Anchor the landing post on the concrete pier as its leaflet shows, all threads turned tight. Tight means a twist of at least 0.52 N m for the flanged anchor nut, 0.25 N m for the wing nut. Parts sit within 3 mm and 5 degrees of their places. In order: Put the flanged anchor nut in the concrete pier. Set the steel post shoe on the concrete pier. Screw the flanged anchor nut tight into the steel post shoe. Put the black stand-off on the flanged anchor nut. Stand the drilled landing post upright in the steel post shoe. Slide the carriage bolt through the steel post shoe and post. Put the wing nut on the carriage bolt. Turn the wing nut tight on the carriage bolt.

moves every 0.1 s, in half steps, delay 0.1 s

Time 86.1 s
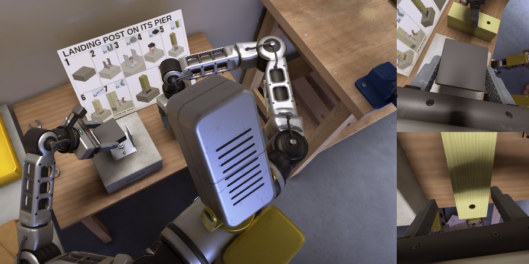C565 R504769385513597479583501556087e568706408 L454739357558571541558501418069e421734271

R510512503500512498500 L507512518500510500500
R504504502500504500500 L500504506500504500500
R500500500
hold
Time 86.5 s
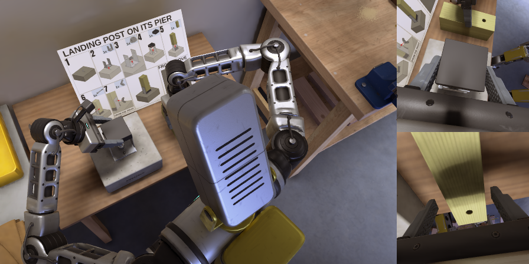C565 R507772386512597477588500548087e571707408 L456742361562571535549500413069e423734277

hold
L500500502
L498504504
L500514504
L500522502
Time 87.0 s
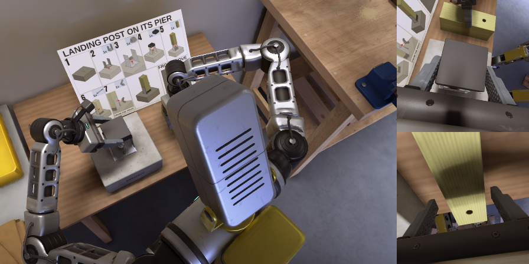C565 R507772386513597477588500548087e570707408 L456743362562571535549501413069e423734277

L500516500
hold
hold
hold
L500526500
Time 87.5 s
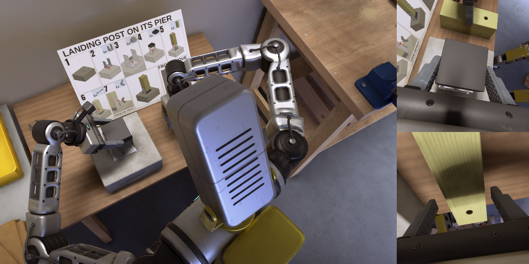C565 R507772386512597477588500548087e570707408 L456746362562571535549500413069e423736276

L500554500
L500564500
L500562500
L500562500
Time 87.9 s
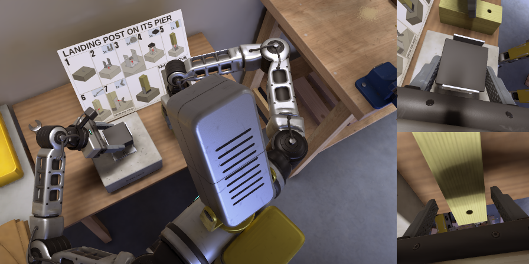C565 R507772386512597477588500548087e570707408 L456755362562570535549500413069e425740274

L500558500
L498544500
L500526500
L500512500
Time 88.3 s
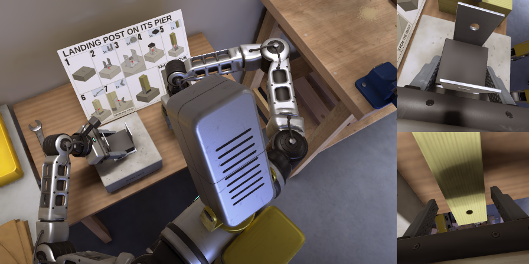C565 R507772386512597477588500548087e570707408 L456767362562570535549500413069e427744272

hold
hold
R504528498 L500506500500500500519
R506554496
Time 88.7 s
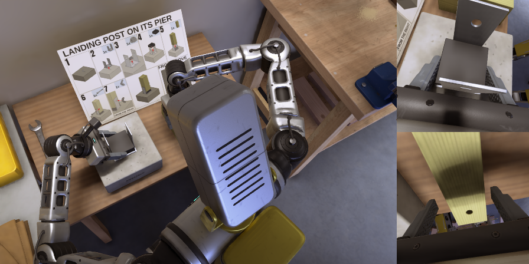C565 R507773386512597477588500548087e570707408 L456768362562570535549500413069e427744272

R506558496
R504546494 L498498498
R504542494 L487490493
R504538496 L477480488
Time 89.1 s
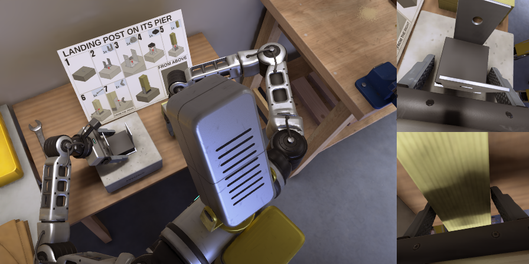C565 R508785385513597477588500548087e570712408 L456769362562571535549500413088e427745272

R500522498 L463466480
R500506498500500500460 L452454473500498500495
R500500500500500500460 L456438467502492496500
R500498500500500500460 L463426462506486494494
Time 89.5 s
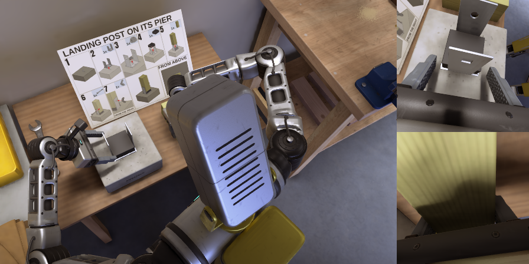C565 R508789385513597477588500548070e570714408 L447760357562570536550500413083e424741269

R500498500500500500490 L469420460506482494500
R500496500500500500490e500490502 L471418456505480492494e488482449
R500480500500500500490 L469420452505480492500
R500460500 L466424448505480492500
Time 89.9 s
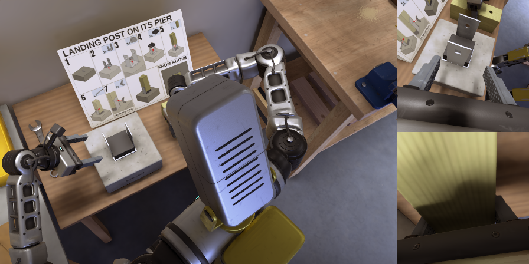C565 R508788385513597477588500548070e569714408 L440742347559565548562501422071e421736258

R498450500 L466426446507480491500
R498450500 L466432446507482491500
R500468500 L471448452506484494500
L479466463504488496500
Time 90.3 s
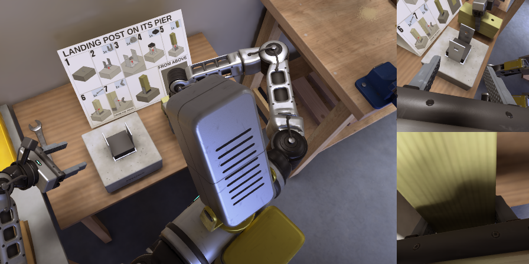C565 R508779385513597477588500548070e571710408 L433727336555559559573501431071e420731244

R500496500 L489484481
L496494494500500498500
L500500500
R500498500
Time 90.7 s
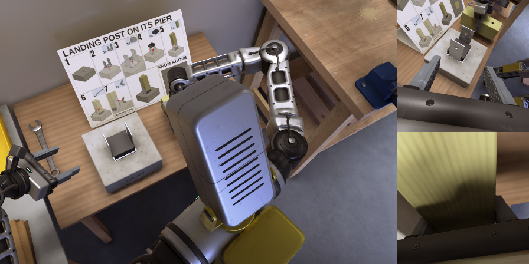C565 R508778385513596477588500548070e571709408 L431724332554557562575500434071e420728238

hold
hold
R496486500502496506500
R492474499505490514500
R486460499507484522500
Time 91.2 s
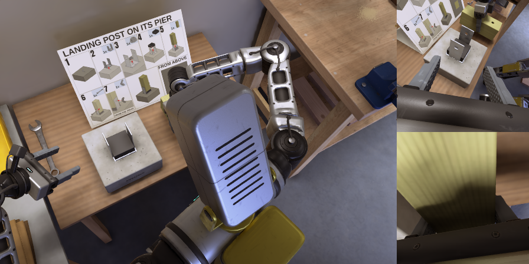C565 R508777385510597478587502550070e571709408 L431724332554557562575500434071e420728239

R484452497508482526500
R482446495508480528500
R480446495508478530500
R478446494508478530500
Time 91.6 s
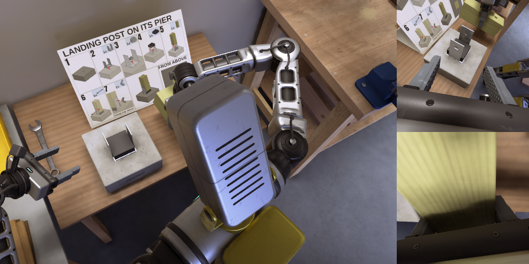C565 R504767384493599485577515562070e577706408 L431724332554557562575500434071e420728239

R476446494508480528500
R476448494510480527500
R475448492508480530500
R473448490508478530500
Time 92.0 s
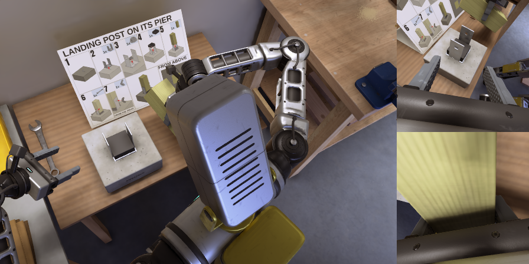C565 R499756382475596488561525575070e582704407 L431724332554557562575500434071e420728239

R471448490508478528500e516486497
R471450490508480528500
R471450488508480530500
R469450488510480529500
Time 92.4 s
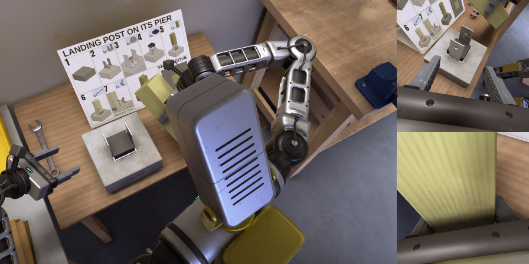C565 R493745380456589488542532585070e585701406 L431724332554557562575500434071e420729239

R467452486508478530500
R465454484508478530500
R463454484508480528500
R463456482508480528500
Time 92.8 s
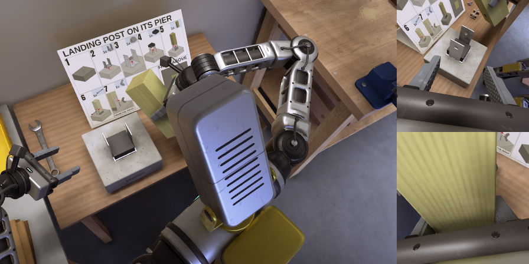C565 R485736377440578485520533592070e587702406 L431724332554557562575500434071e420728239

R461458481508480530500
R461460481508478530500
R458462479508478530500
R456466479508480530500e480504503
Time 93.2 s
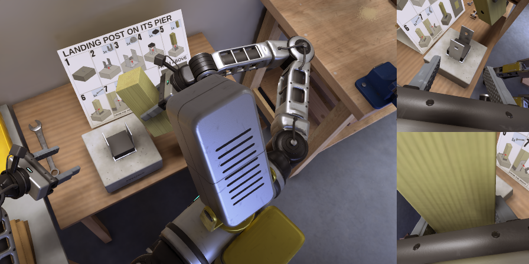C565 R476727373427565478498529596070e584702407 L431724332554557562575500434071e420728239

R454470477510480529500e474502504
R454476477508480530500
R454480475508480530500
R454484475508480530500
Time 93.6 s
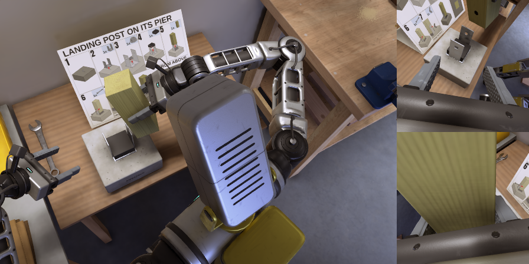C565 R466722367418550470477520595070e579704408 L431724332554557562575500434071e420728238

R454492475508478528500
R456504475508478528500
R460510477508480528500
R471510482508484524500
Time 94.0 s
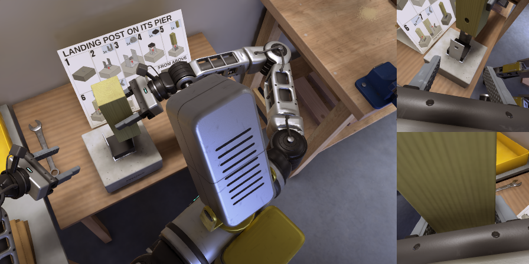C565 R456721362415534459459508591070e571710408 L431724332554557562575500434071e420728238

R479506487505488518500
R489504493
hold
hold
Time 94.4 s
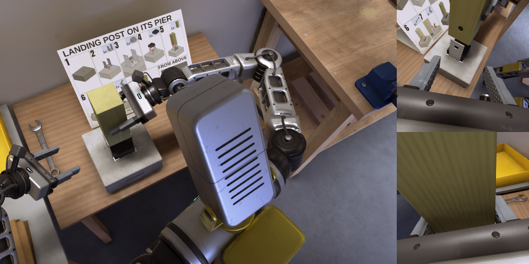C565 R452723359415526454452500588070e566717407 L431724332554557562575500434071e420728238

hold
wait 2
R502502502500498502500
R504510502
R502520502
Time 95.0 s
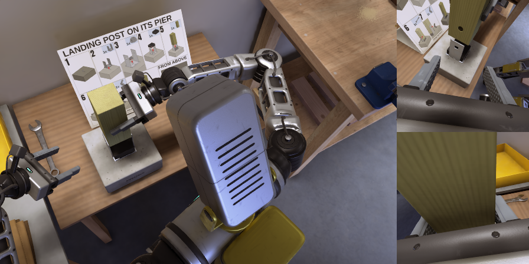C565 R452724360416526453451500587070e567718407 L431724332554557562575500434071e420728238

R502522498
R500514498
hold
hold
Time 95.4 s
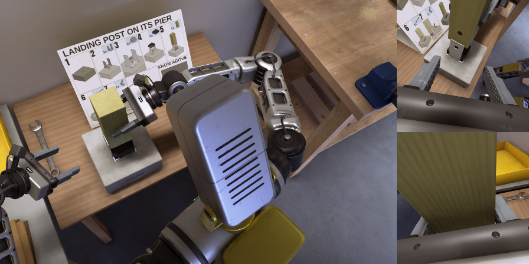C565 R452728359416526453451500587070e567720407 L431724332554557562575500434071e420728238

hold
R502524500
R502550500
R500562500
R500556500
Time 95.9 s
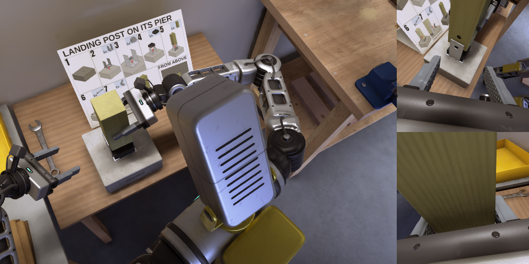C565 R452733359416526453451500587070e568724406 L431724332554557562575500434071e420728238

R500542500
R500524500
R502510500
hold
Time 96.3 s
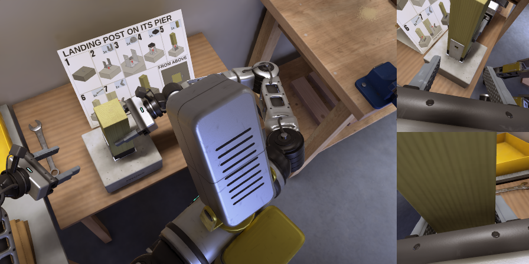C565 R452743360416526453451500587070e568729404 L431724332554557562575500434071e420728238

hold
R500506500500500498518
hold
hold
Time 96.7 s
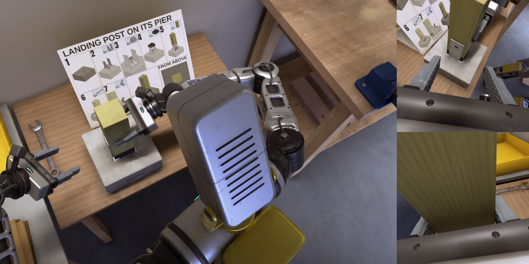C565 R452743360416526453452500587072e568729404 L431724332554557562575500434071e420728238

R502502498
R504500500
R515500507
R531496518
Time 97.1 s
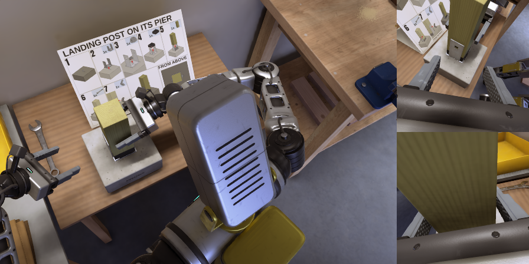C565 R453743360416526453452500587088e569729404 L431724332554557562575500434071e420728238

R552492531
R569494539502500498489
R580498553504500494500
R584504562505498490488
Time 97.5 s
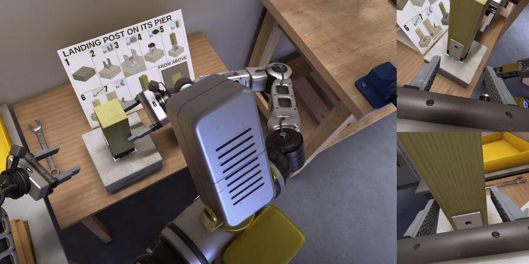C565 R463742366416527454452500588077e581729403 L431724332554557562575500434071e420728238

R585514566507498485500
R585524568509500483489
R585530568509500483500
R585536568509498483488
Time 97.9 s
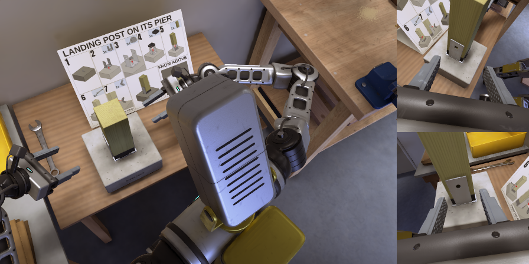C565 R482745380419538455452500588054e598724400 L431724332554557562575500434071e420728238

R583540567509498483500
R581544567509500483489
R581546567509500483500
R581548567509500483497
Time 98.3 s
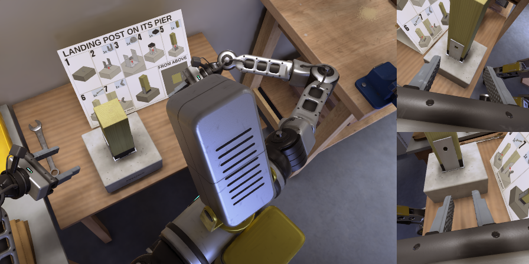C565 R500753395425550458451500587031e609718396 L431724332554557562575500434071e420728238

R579552565509500483500
R576556563509500483500
R574562561509500483500
R570564557509500483500
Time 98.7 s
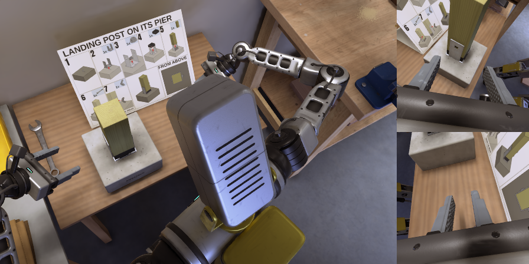C565 R517764409431562462451500587028e614715393 L431724332554557562575500434071e420728238

R557556544507500485500
R538542531505500490500
R519524517
hold
